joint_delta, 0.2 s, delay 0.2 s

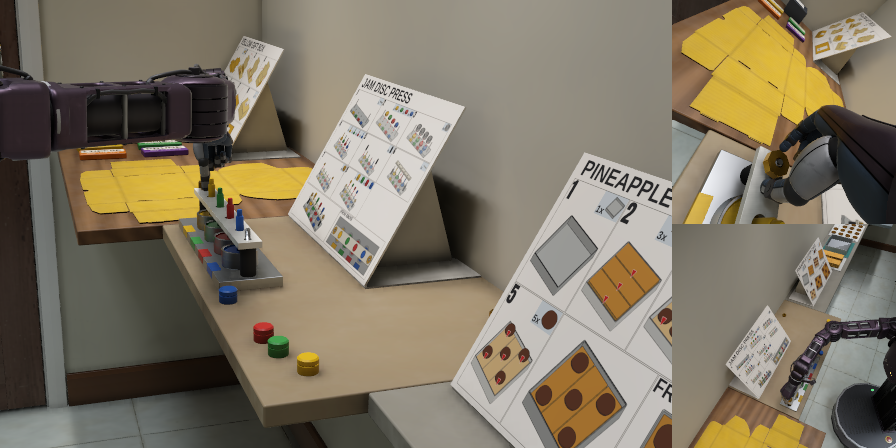R joints 87 10 -90 61 83 -51 8, 625 78 89, 0 0 -100, 70 71 0, 22, tips 13 15 104, 13 63 105, 5 36 63, -8 34 56, -18 33 50. Torso joints 580. Base. Camera -423 -1148 463, 72 63 -27, 66 -75 1

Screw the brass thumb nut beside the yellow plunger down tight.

R498499503494505499491495t500505500i500495500m500500500r500500500l501500501 B500500500
